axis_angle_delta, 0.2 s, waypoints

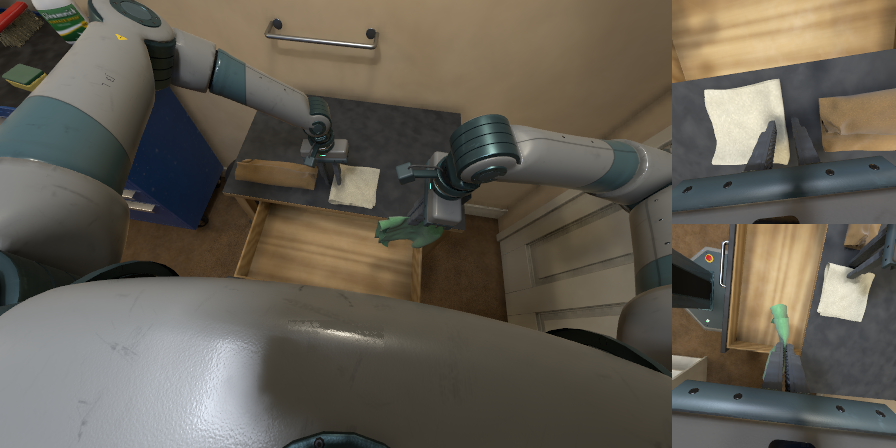R 388 -131 955, 8 7 -99, 100 0 8, 5. L 582 90 779, 0 -16 -99, 0 99 -16, 27. Base. Camera 116 9 1472, 41 6 -91, 15 -99 0

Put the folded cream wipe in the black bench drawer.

right position: 0.0 0.0 0.0; gripper: 0.5
left position: 0.0 -0.3 -0.2; rotation: -0.99 -0.11 -0.01 1.3; gripper: 2.5
